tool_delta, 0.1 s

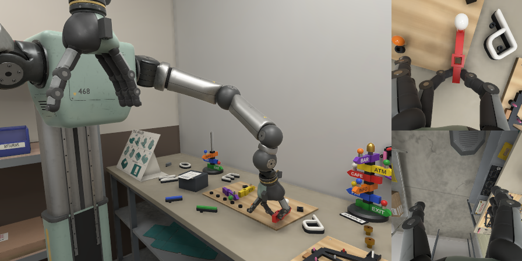R -182 0 470, 0 100 0, 63 0 78, 126, tips 0 -75 145, 23 74 147, 0 74 147, -23 74 147. L 271 432 874, 24 94 26, 73 0 -68, 8, tips 0 14 144, 23 -90 139, 0 -12 146, -23 -92 138. Base. Camera 485, -1 13 99, 100 4 0

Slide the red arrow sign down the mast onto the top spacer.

R500500500500500500500 L513494481500500500492t500470481i500507504m500546464r500503502 B500500500
